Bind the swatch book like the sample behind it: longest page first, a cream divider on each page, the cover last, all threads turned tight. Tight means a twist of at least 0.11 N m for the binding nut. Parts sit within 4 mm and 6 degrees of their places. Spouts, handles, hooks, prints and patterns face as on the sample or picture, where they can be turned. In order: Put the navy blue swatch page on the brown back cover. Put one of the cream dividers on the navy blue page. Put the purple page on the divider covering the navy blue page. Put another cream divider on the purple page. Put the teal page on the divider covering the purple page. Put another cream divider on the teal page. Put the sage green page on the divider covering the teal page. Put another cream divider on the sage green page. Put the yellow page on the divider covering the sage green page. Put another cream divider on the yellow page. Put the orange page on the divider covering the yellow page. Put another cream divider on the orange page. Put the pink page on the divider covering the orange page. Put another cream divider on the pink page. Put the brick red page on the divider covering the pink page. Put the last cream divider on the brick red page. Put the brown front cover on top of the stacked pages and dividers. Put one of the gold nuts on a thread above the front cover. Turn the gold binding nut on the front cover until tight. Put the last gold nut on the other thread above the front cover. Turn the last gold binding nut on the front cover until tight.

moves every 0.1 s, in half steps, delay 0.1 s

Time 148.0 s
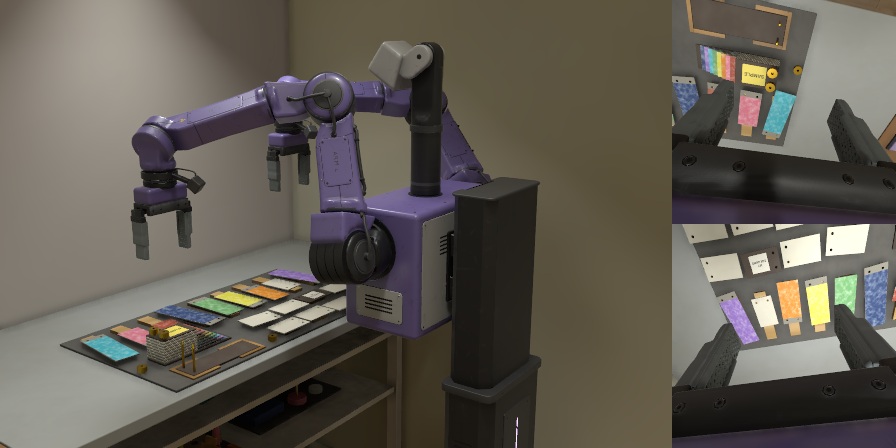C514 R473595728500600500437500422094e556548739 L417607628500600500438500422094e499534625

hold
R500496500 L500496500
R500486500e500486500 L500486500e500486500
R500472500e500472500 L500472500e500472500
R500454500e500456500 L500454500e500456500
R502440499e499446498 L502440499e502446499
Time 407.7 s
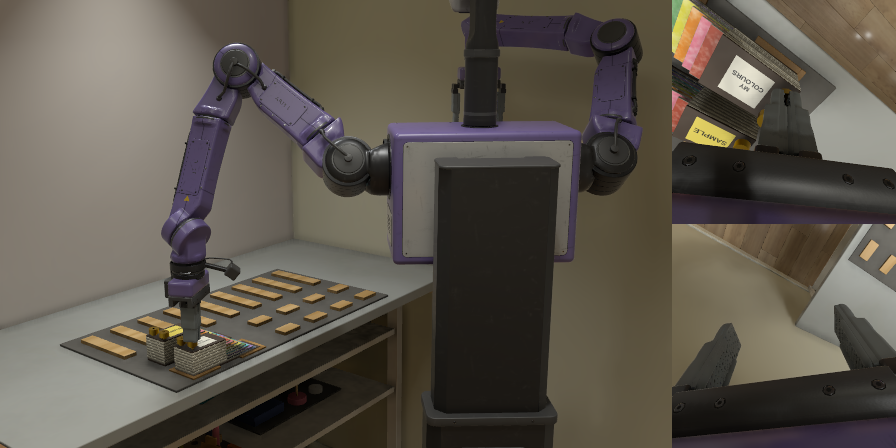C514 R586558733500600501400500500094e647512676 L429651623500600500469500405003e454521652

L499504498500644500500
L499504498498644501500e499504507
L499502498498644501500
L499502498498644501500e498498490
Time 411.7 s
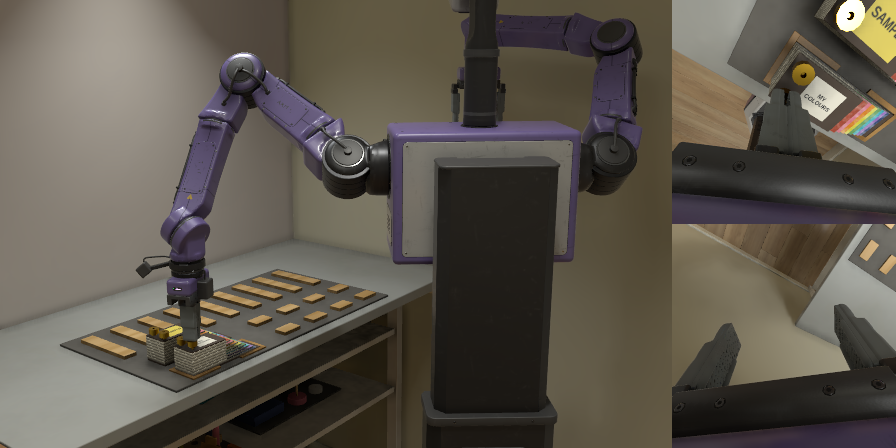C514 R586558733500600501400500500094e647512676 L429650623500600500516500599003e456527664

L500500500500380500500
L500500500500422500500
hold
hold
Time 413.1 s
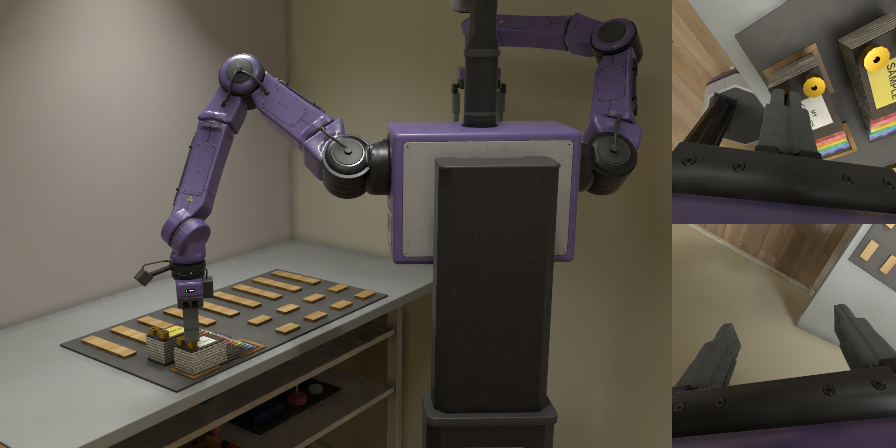C514 R586558733500600501400500500094e647512676 L429651623500600500487500599003e455527664

L500504500500650500500
L500504500500650500500e498500496
L500504500500650500500
L499504498500650500500
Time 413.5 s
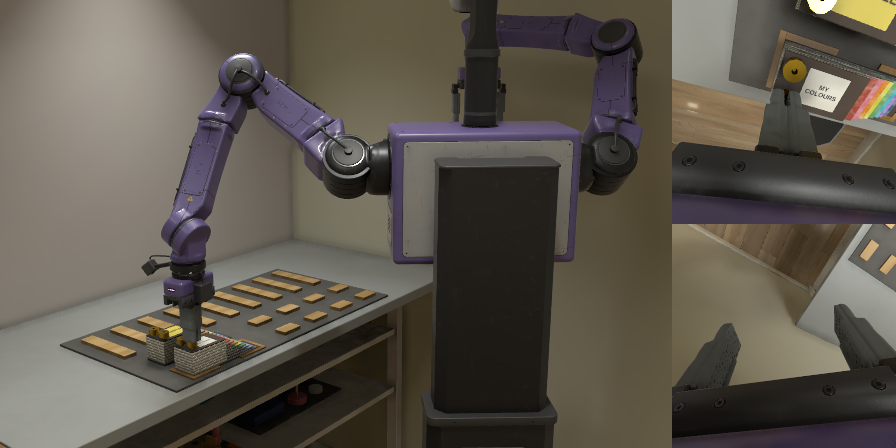C514 R587558733500600501400500500094e647512676 L429651623500600500561500579003e455527663

L499504498500650500500e498500496
L499504498500650500500
L499504498500650500500
L499504498500650500500e496500497
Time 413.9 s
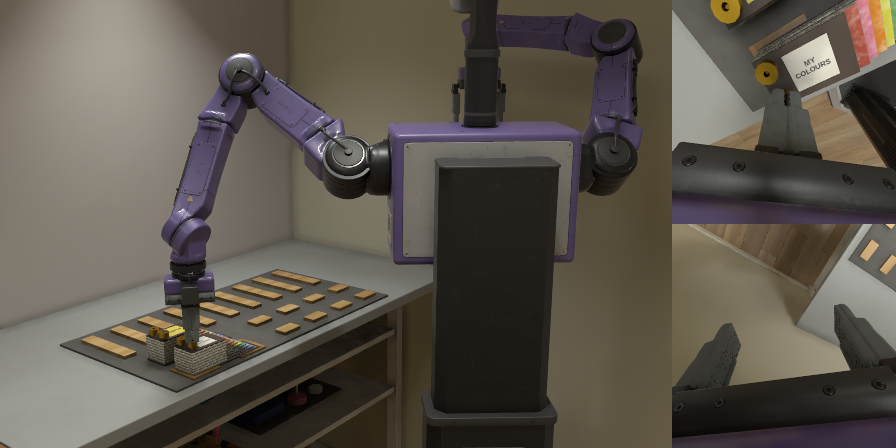C514 R587558733500600501400500500094e647512676 L429651623500600500598500521003e455527663

L499504498500650500500
L499504498500650500500
L499504498500650500500
L497504499500650500500
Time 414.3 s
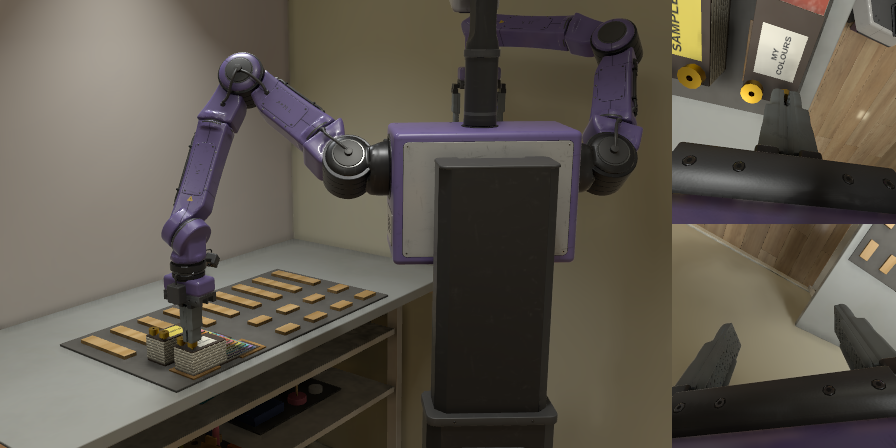C514 R587558733500600501400500500094e647512676 L429651623500600500577500436003e455526662

L497504499500650500500e497498493
L498504501500650500500
L498504501500650500500
L498504501500650500500
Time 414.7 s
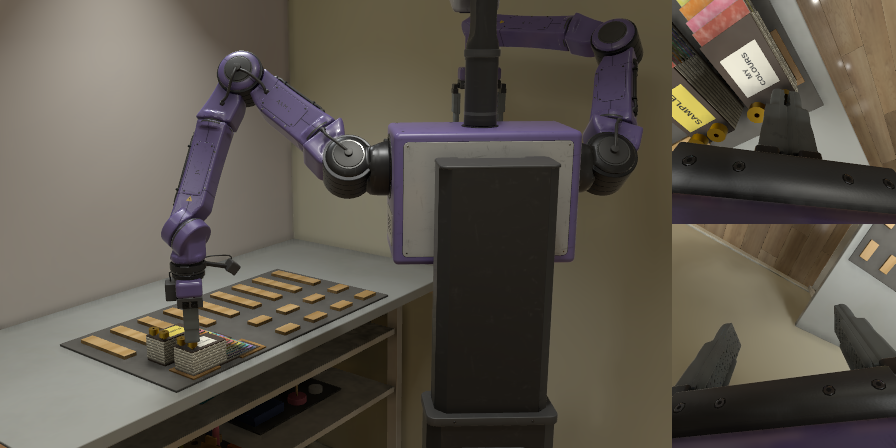C514 R587558733500600501400500500094e647512676 L429651623500600500508500400003e454526661

L498504501500650500500e497494488
L498504501500650500500
L498504501500650500500
L498504501500650500500e497494484
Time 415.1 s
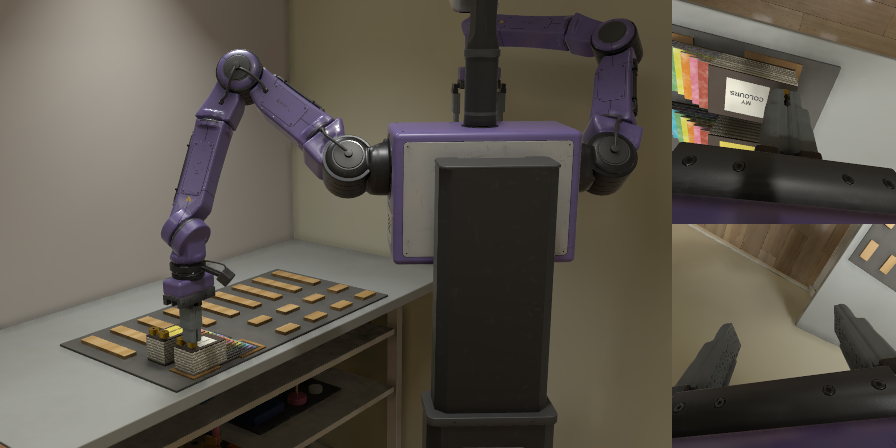C514 R587558733500600501400500500094e647512676 L429651623500600500434500425003e454525659

L500504500500650500500
L500504500500650500500e498492481
L500504500500648500500
L500502500500630500500e493480452
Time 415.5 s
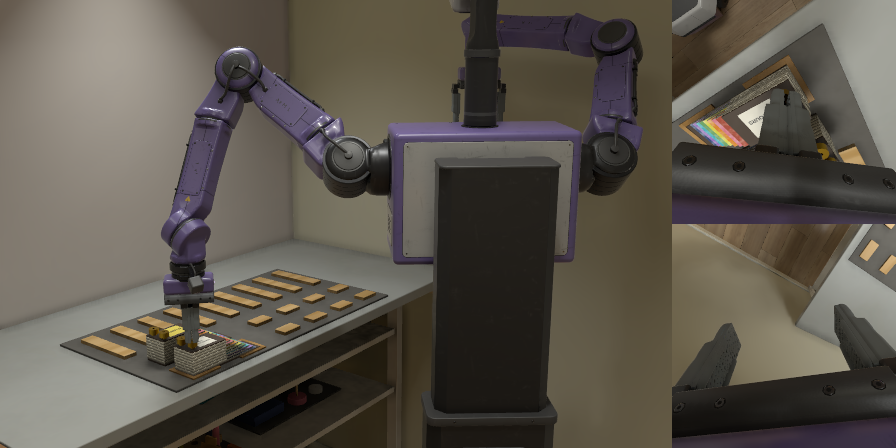C514 R587558733500600501400500500094e647512676 L429651623500600500400500495003e454523656

L500502500500610500500
L500502500500594500500
L500500500500576500500
L500496500500552500500
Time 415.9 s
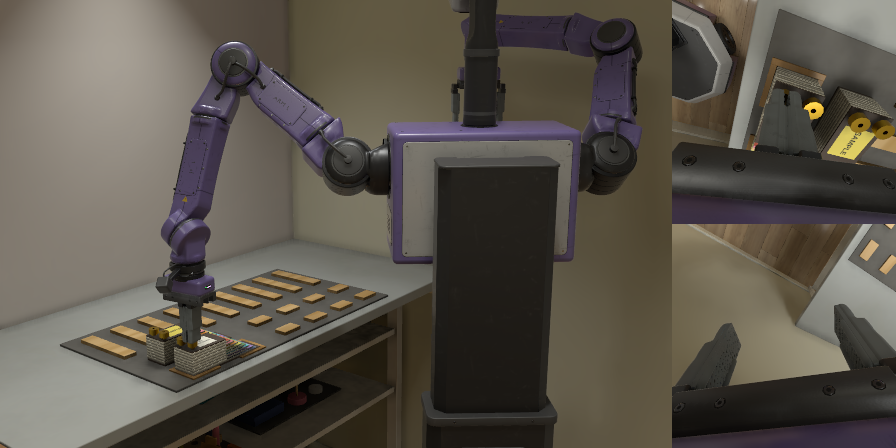C514 R586558733500600501400500500094e647512676 L429651623500600500417500556003e453519647

L500492500500510500500
L498492501500454500500
L501494502500404500500
L501498502500372500500e503510545
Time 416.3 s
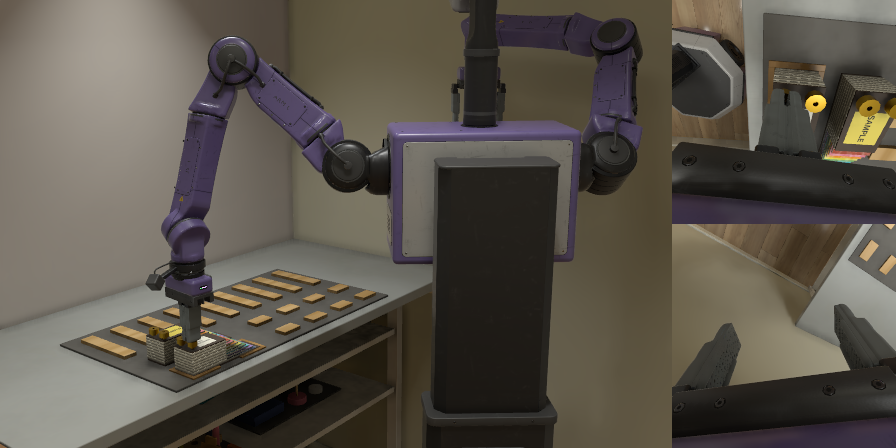C514 R586558733500600501400500500094e647512676 L429650623500600500426500567003e453517640

L500498500501356502500e504518565
L500500500501352502500
L500500500501352502500
L500500500500352500500e502520547
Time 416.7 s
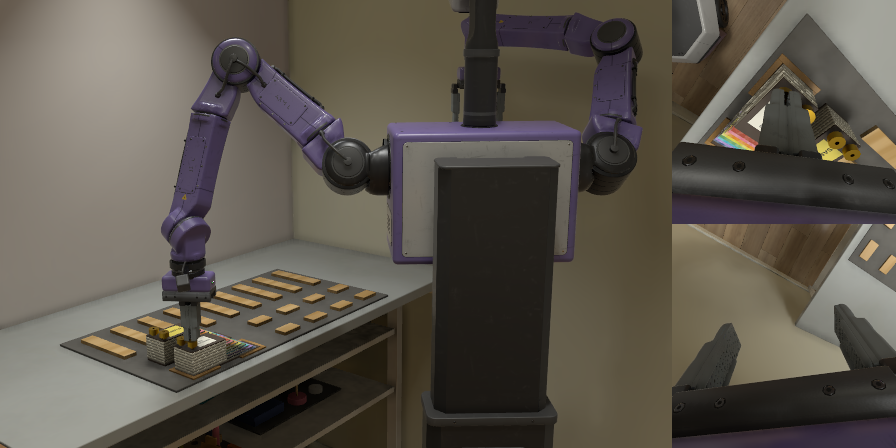C514 R586558733500600501400500500094e647512676 L429650623500600500400500502003e454519648

L500500500502352499500
L499500498502352499500
L500500500500352500500
L500500500500352500500e503516530
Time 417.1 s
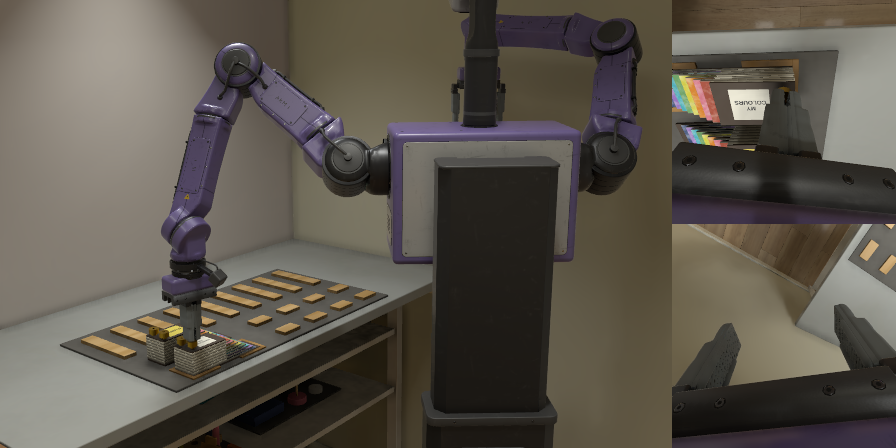C514 R586558733500600501400500500094e647512676 L429650623500600500429500429003e454521654

L500500500500352500500
L500500500500350500500
L500500500500350500500
L500500500500350500500
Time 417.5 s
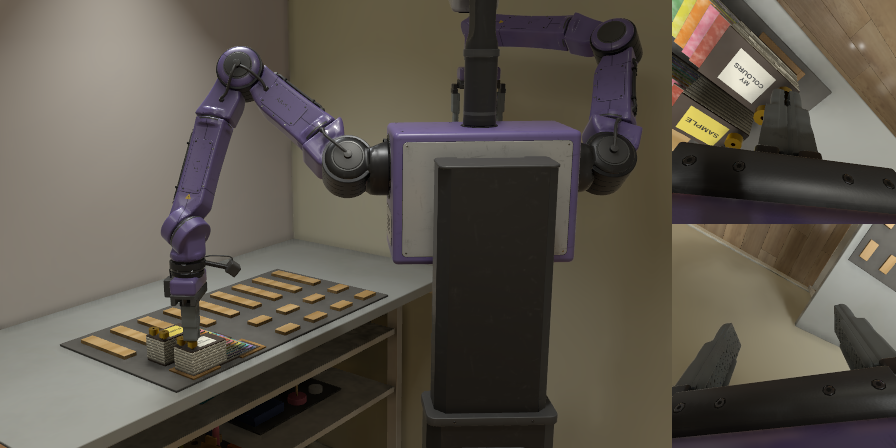C514 R586558733500600501400500500094e647512676 L429650623500600500501500400003e455523658

L500500500500352500500
L500500500500352500500e502510514
L500500500500352500500
L500500500501350502500
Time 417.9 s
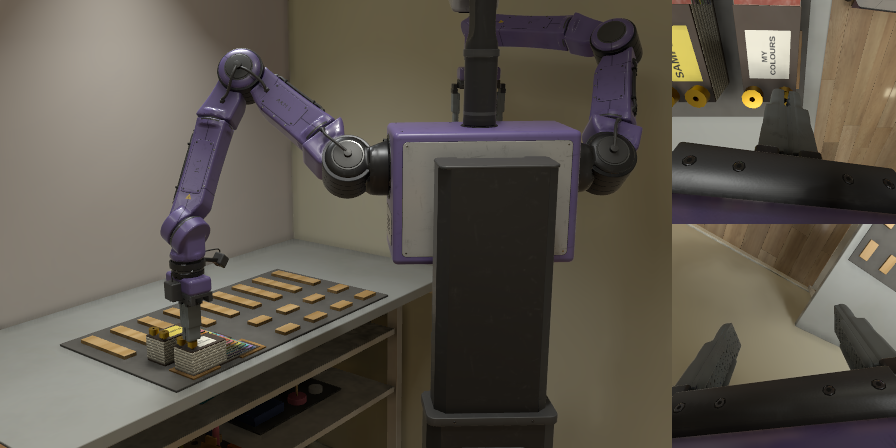C514 R586558733500600501400500500094e647512676 L429650623500600500573500431003e455525660

L500500500501350502500
L502500499500352500500e501508511
L500500500500352500500
L500500500500352500500
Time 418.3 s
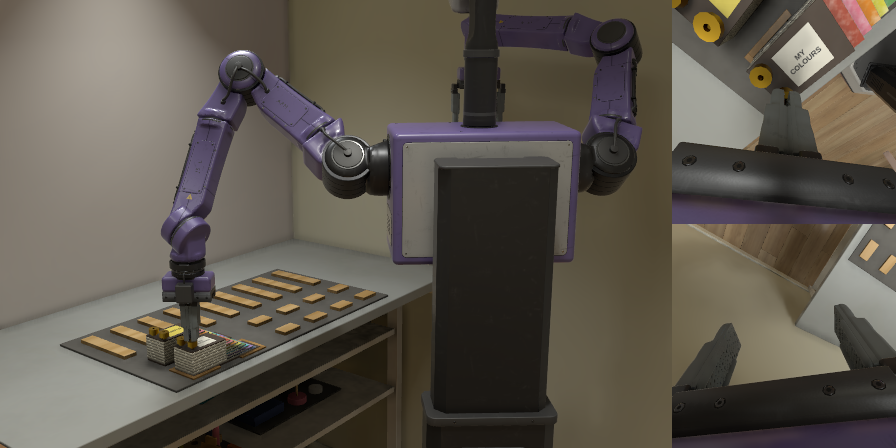C514 R586558733500600501400500500094e647512676 L429650623500600500600500495003e455525662

L500500500500350500500
L500500500500350500500
L502500499500350500500e502506508
L500500500500352500500
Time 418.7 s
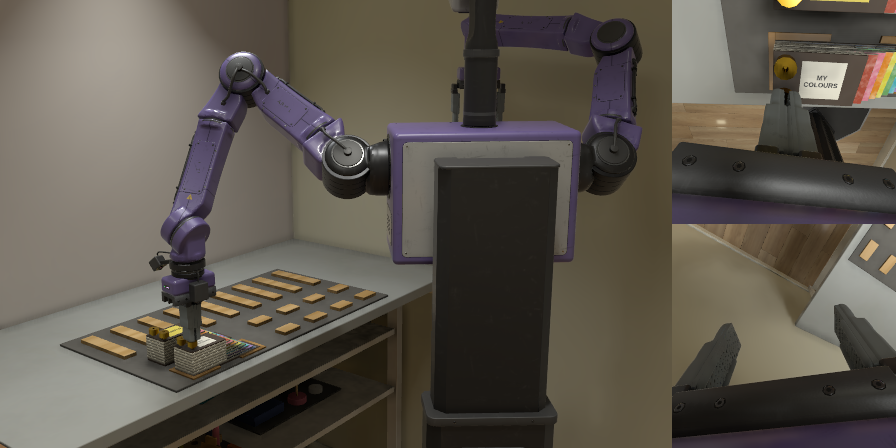C514 R586558733500600501400500500094e647512676 L429650623500600500566500575003e455526663

L500500500500352500500
L500500500500352500500
L500500500500368500500
L500500500500408500500
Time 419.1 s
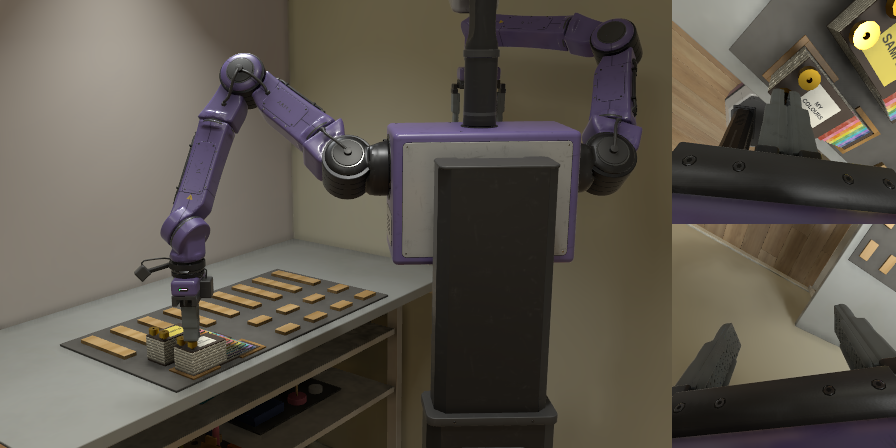C514 R586558733500600501400500500094e647512676 L429650623500600500493500600003e456527664

hold
hold
L500500500
hold
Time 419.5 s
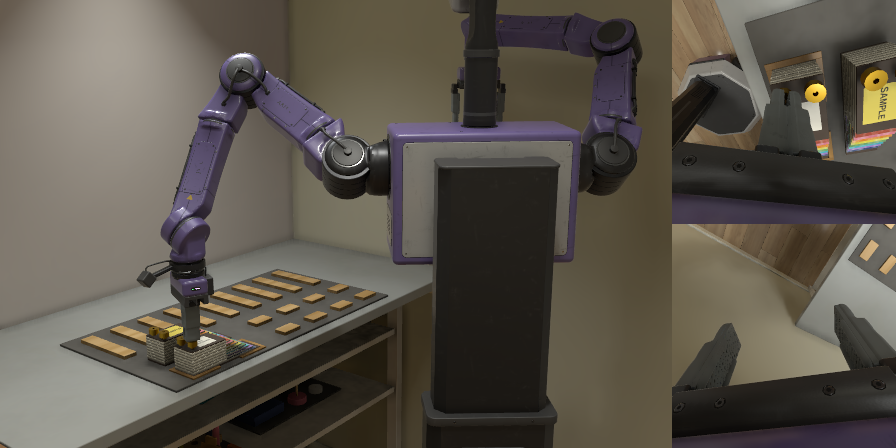C514 R586558733500600501400500500094e647512676 L429650623500600500455500589003e456527664

hold
L502504499
L502508499500508500500
L500508500500544500500e495508503
L500506500500588500500e497506504
